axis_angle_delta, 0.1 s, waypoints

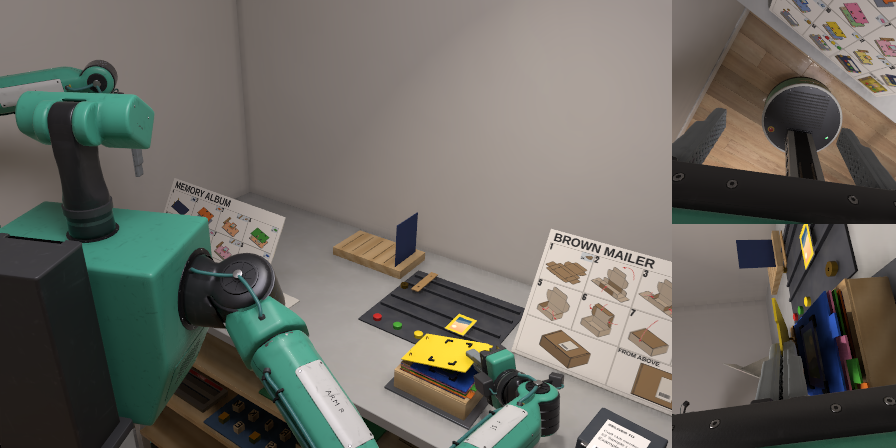R 299 -632 113, 83 51 -22, -11 -23 -97, 1. L 454 211 394, 0 0 -100, 0 -100 0, 110. Base. Camera -703 -574 893, 87 20 -44, 22 -98 0

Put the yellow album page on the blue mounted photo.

right position: 0.0 0.0 -0.1; rotation: -0.97 -0.25 0.03 0.5; gripper: 4.2
left position: 0.0 0.0 0.0; rotation: -0.68 -0.73 -0.03 0.1
base: 0.0 0.0 0.0
